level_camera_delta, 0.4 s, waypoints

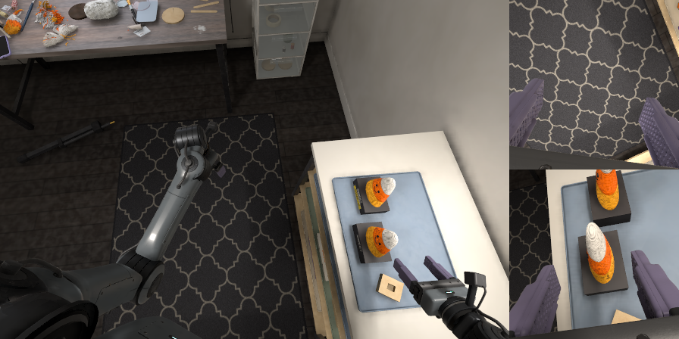R 408 667 -2, -5 73 68, 100 0 8, 71. L -155 781 320, 7 100 5, 82 -3 -57, 94. Base. Camera 900, 0 93 36, 100 0 0

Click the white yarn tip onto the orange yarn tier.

R500498498500500500500 L500500500500500500500 B500500500
